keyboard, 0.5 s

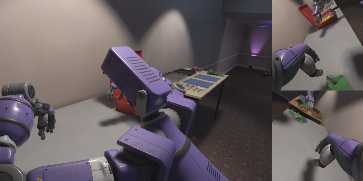R -84 421 1081, -8 100 -4, -87 -9 -49, 30, tips 15 25 124, 21 69 125, 4 69 125, -13 69 122. L -307 411 646, 0 100 0, -10 0 -100, 34, tips 15 -22 125, 20 -71 126, 4 -71 125, -13 -72 121. Base. Camera 604, 3 31 95, 100 -9 0

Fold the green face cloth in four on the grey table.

B 0 13 0.3
